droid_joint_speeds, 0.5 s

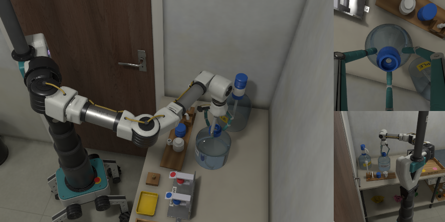R joints 78 39 -80 74 79 -89 -17, 690 -304 227, 1 0 -100, 63 78 1, 70, tips 0 -41 199, 36 21 199, -36 21 200. Torso joints 464. Base. Camera 191 -1153 1531, 19 61 -77, 95 -31 -1

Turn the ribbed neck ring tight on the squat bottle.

[0.02, -0.02, -0.02, -0.05, 0.02, -0.01, -0.82, 0.60, 0.000, 0.000, 0.000, 0.000, 0.000, 0.000, 0.000, 0.000, 0.000, 0.000, 0.000, 0.000, 0.000]
